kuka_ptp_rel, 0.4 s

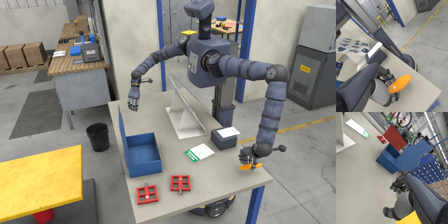R joints 52 49 -71 107 75 -45 -30, 492 -104 955, 18 5 -98, 21 97 9, 52, tips 15 13 124, 21 80 126, 4 80 125, -12 81 121, -28 83 109. L joints 62 113 -129 89 138 -62 -163, 24 551 874, 0 -1 -100, 22 98 -1, 25, tips 15 -21 125, 21 -61 126, 4 -60 125, -13 -58 122, -28 -56 109. Torso joints 798. Base. Camera 634 1272 1720, -22 -83 -51, -96 28 -5

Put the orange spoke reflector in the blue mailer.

R: PTP_REL {A1 -0.03, A2 0.11, A3 -0.01, A4 0.39, A5 -0.36, A6 -0.01, A7 0.39}
R: GRIP(52.1)
L: PTP_REL {A1 -3.13, A2 0.02, A3 14.04, A4 10.30, A5 -4.14, A6 1.14, A7 18.76}
L: GRIP(10.3)
